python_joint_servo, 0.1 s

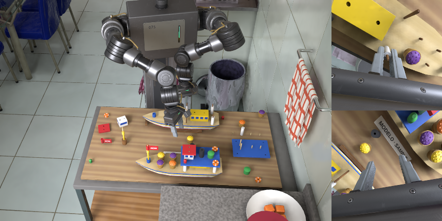R joints 109 1 -120 74 -54 21 116, 623 -17 144, 13 16 -98, 79 -61 0, 49. L joints 110 3 -115 124 -67 -7 33, 428 64 98, 22 2 -98, 9 -100 0, 13. Torso joints 693. Base. Camera 1683 -233 1328, -71 11 -70, 16 99 -1
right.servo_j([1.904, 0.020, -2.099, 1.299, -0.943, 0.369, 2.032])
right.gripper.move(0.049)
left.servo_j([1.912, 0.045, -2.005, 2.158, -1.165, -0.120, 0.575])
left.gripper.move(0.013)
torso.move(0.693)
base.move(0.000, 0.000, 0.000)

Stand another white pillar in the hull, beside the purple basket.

left.gripper.move(0.028)
